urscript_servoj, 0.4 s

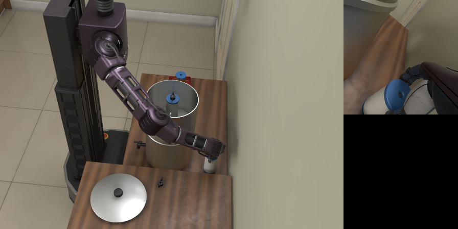R joints 61 42 -92 51 130 -52 -90, 528 -240 -19, 0 0 -100, 26 97 0, 46, tips 13 9 104, 20 68 105, 5 68 105, -8 33 51, -18 33 46. Torso joints 661. Base. Camera 414 -1299 1368, -4 67 -74, 99 11 4
servoj([1.0689, 0.7329, -1.6002, 0.8883, 2.2661, -0.9061, -1.5736])
rq_move(109)
set_thumb([0.013, 0.009, 0.104])
set_index([0.020, 0.068, 0.105])
set_middle([0.005, 0.068, 0.105])
set_ring([-0.008, 0.033, 0.051])
set_little([-0.018, 0.033, 0.046])
set_torso([0.661])
set_base([0.000, 0.000, 0.0000])

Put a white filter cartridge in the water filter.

servoj([1.1309, 0.7805, -1.6561, 0.9815, 2.2742, -0.8891, -1.5199])
rq_move(155)
set_thumb([0.014, 0.025, 0.102])
set_index([0.019, 0.059, 0.104])
set_middle([0.005, 0.059, 0.103])
set_ring([-0.008, 0.033, 0.050])
set_little([-0.018, 0.034, 0.044])
set_torso([0.662])
set_base([0.000, 0.000, 0.0001])
